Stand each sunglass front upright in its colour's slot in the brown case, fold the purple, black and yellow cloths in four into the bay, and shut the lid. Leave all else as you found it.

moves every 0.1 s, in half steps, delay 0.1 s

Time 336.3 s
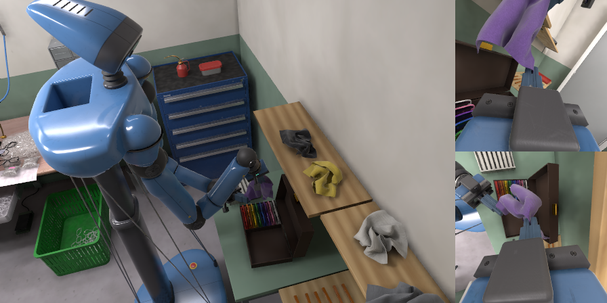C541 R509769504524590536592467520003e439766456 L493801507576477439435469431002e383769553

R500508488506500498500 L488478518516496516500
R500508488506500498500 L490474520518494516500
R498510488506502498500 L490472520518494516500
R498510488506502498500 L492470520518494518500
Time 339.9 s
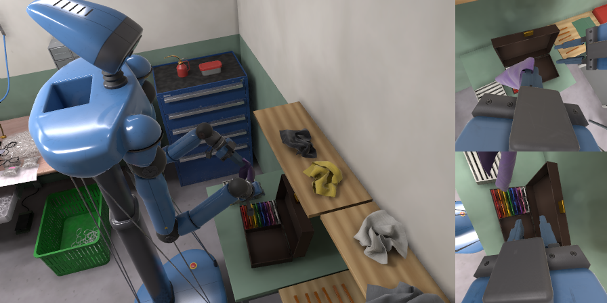C541 R505784498533579552591458506036e415769446 L491766527569567472464499407002e383769552

hold
R500500500
hold
hold
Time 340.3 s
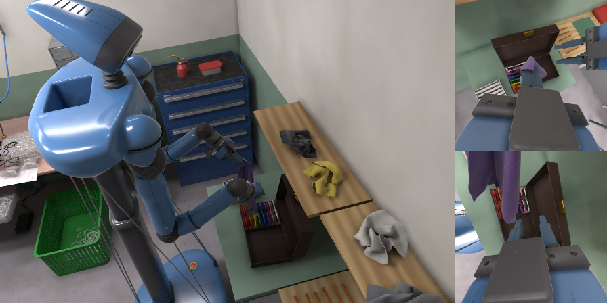C541 R505784498533579552591458506036e415769446 L491766527569567472464499407002e383769552

hold
hold
hold
hold
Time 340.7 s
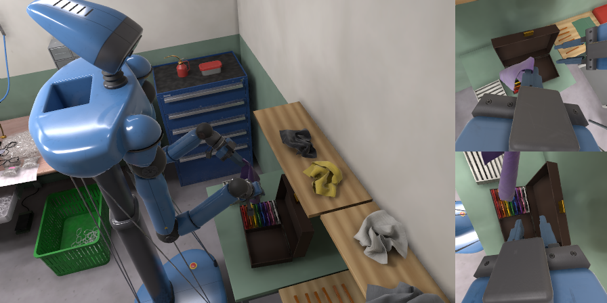C541 R505784498533579552591458506036e415769446 L491766527569567472464499407002e383769552

hold
hold
hold
hold
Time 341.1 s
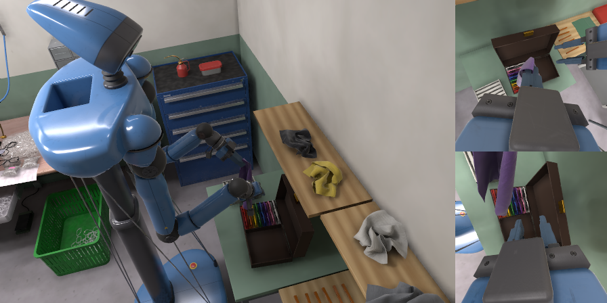C541 R505784498533579552591458506036e415769446 L491766527569567472464499407002e383769552

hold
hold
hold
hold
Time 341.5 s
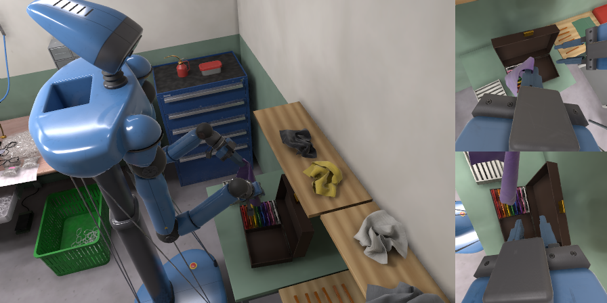C541 R505784498533579552591458506036e415769446 L491766527569567472464499407002e383769552

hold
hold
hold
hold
